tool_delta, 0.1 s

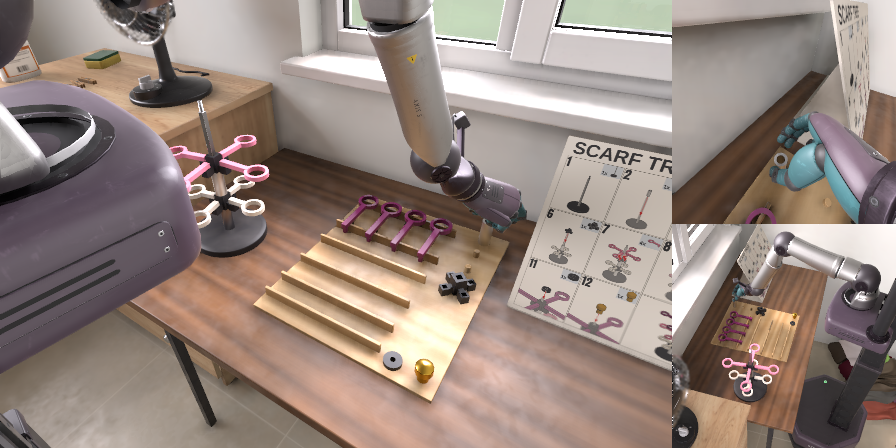R 289 478 643, 16 85 51, 95 0 -30, 38, tips 15 20 124, 24 73 126, 7 73 125, -10 40 66, -21 39 60. Base. Camera 563, -2 61 79, 100 3 0

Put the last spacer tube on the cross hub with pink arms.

R499500501499499500501t500500500i500501500r500500500l500500500 B500500500
